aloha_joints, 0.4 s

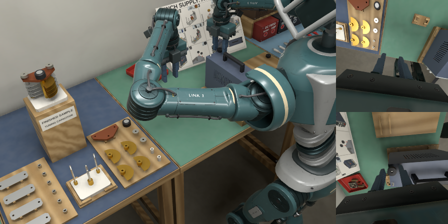R joints 92 14 -82 81 -89 99 -32, 488 -23 192, -1 0 -100, -99 -16 1, 36. L joints 121 68 -100 116 109 -102 50, 373 298 271, 0 0 -100, 0 -100 0, 34. Torso joints 441. Base. Camera -458 839 1001, 63 -40 -67, -57 -82 -4
[2.119, 1.179, -1.743, 2.025, 1.905, -1.779, 0.866, 0.31, 1.605, 0.252, -1.433, 1.413, -1.553, 1.729, -0.562, 0.33, 0.441, 0.000, 0.000, 0.000]

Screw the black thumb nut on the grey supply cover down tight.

[2.119, 1.179, -1.743, 2.025, 1.905, -1.780, 0.866, 0.31, 1.605, 0.251, -1.434, 1.412, -1.552, 1.729, -0.559, 0.29, 0.441, 0.000, 0.000, 0.000]
